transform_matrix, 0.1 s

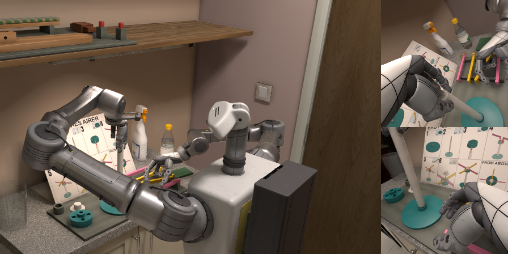R 489 -174 95, -10 64 -76, 99 15 0, 44, tips 14 21 134, 26 81 135, 6 81 135, -11 43 71. L 557 -50 260, 0 0 -100, -60 80 0, 12, tips 16 -36 133, 25 -65 134, 4 -64 134, -11 -44 66. Base. Camera -482 1005 922, 53 -77 -36, -80 -59 8
right matrix: -0.115 0.989 -0.097 0.489 0.755 0.150 0.638 -0.174 0.645 0.000 -0.764 0.095; gripper: 0.044; thumb: 0.014 0.021 0.134; index: 0.026 0.081 0.135; middle: 0.006 0.081 0.135; ring: -0.011 0.043 0.071
left matrix: -0.797 -0.604 0.001 0.557 -0.604 0.797 0.003 -0.050 -0.003 0.002 -1.000 0.260; gripper: 0.012; thumb: 0.016 -0.036 0.133; index: 0.025 -0.065 0.134; middle: 0.004 -0.064 0.134; ring: -0.011 -0.044 0.066
base: 0.000 0.000 0.000

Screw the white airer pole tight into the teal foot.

right matrix: -0.115 0.989 -0.097 0.488 0.756 0.151 0.638 -0.174 0.645 0.000 -0.764 0.095; middle: 0.006 0.082 0.135; ring: -0.011 0.043 0.072
left matrix: -0.810 -0.586 0.004 0.558 -0.586 0.810 0.000 -0.051 -0.003 -0.003 -1.000 0.261; gripper: 0.000; thumb: 0.018 -0.065 0.121; index: 0.023 -0.051 0.129; middle: 0.006 -0.052 0.128; ring: -0.011 -0.045 0.063
